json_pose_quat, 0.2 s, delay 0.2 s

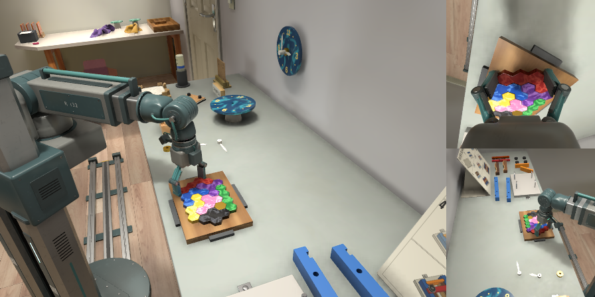R 129 -488 938, 0 0 -100, 98 -18 0, 84. Base. Camera -442 -978 1497, 72 47 -51, 52 -85 -5
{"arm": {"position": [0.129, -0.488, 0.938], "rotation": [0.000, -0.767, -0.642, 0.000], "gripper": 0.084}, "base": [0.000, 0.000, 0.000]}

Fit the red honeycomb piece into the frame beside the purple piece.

{"arm": {"rotation": [0.000, -0.770, -0.638, 0.000], "gripper": 0.096}}
